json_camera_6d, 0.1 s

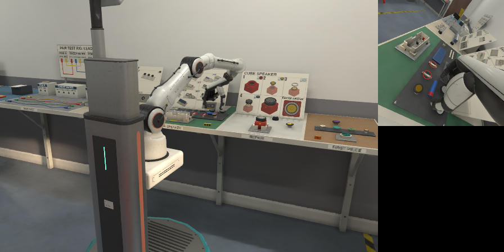R 155 -126 1920, -2 96 29, -92 -13 37, 52, tips 21 16 177, 22 117 178, 8 62 105, -14 57 94, -30 55 85. Base. Camera 493, 0 -96 -29
{"arm": {"position": [0.155, -0.126, 1.920], "rotation": [-0.389, 0.265, -0.882, -0.921, -0.128, 0.367], "gripper": 0.052, "thumb": [0.021, 0.016, 0.177], "index": [0.022, 0.117, 0.178], "middle": [0.008, 0.062, 0.105], "ring": [-0.014, 0.057, 0.094], "little": [-0.030, 0.055, 0.085]}, "base": [0.000, 0.000, 0.000]}

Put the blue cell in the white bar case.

{"arm": {"position": [0.148, -0.104, 1.925], "rotation": [-0.386, 0.269, -0.882, -0.922, -0.127, 0.365], "gripper": 0.052, "thumb": [0.021, 0.016, 0.177], "index": [0.022, 0.117, 0.178], "middle": [0.009, 0.062, 0.105], "ring": [-0.014, 0.057, 0.093], "little": [-0.030, 0.055, 0.085]}, "base": [0.000, 0.000, 0.000]}
